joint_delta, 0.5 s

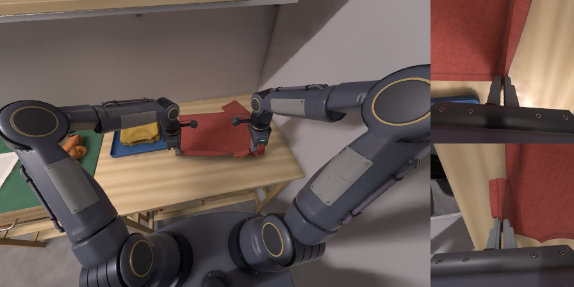R joints -1 19 4 111 -24 60 -68, 391 -222 899, -9 0 -100, 99 -6 -9, 4. L joints 8 47 36 95 -45 68 -44, 456 93 845, -11 0 -99, -99 6 11, 5. Torso joints 448. Base. Head -9 54. Camera 45 -11 1451, 57 -9 -81, -15 -99 0

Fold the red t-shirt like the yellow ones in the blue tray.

R503606503303525635456502 L486550497390536596446501 B500500500 E499499
